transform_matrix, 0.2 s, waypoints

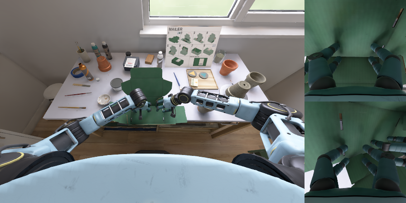R 425 -53 786, 9 50 -86, -10 86 49, 32, tips 19 -24 131, 19 24 131, -19 25 132, -19 -24 131. L 426 73 771, 22 1 -98, -4 100 0, 70, tips 19 43 131, 19 -43 131, -19 -43 131, -19 43 131. Base. Head 1 59. Camera 117 0 1394, 51 1 -86, 1 -100 0
right matrix: -0.991 -0.097 0.090 0.425 -0.039 0.864 0.502 -0.053 -0.126 0.494 -0.860 0.786; gripper: 0.032; thumb: 0.019 -0.024 0.131; index: 0.019 0.024 0.131; middle: -0.019 0.025 0.132; ring: -0.019 -0.024 0.131
left matrix: -0.975 -0.042 0.217 0.426 -0.041 0.999 0.010 0.073 -0.217 0.001 -0.976 0.771; gripper: 0.070; thumb: 0.019 0.043 0.131; index: 0.019 -0.043 0.131; middle: -0.019 -0.043 0.131; ring: -0.019 0.043 0.131
base: 0.000 0.000 0.000
head: 0.013 1.038

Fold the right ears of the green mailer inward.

right matrix: -0.993 -0.088 0.074 0.425 -0.040 0.868 0.495 -0.060 -0.107 0.488 -0.866 0.785; index: 0.019 0.025 0.132; middle: -0.019 0.024 0.131
left matrix: -0.974 -0.043 0.222 0.425 -0.042 0.999 0.007 0.074 -0.222 -0.002 -0.975 0.760; gripper: 0.072; thumb: 0.019 0.041 0.132; index: 0.019 -0.046 0.132
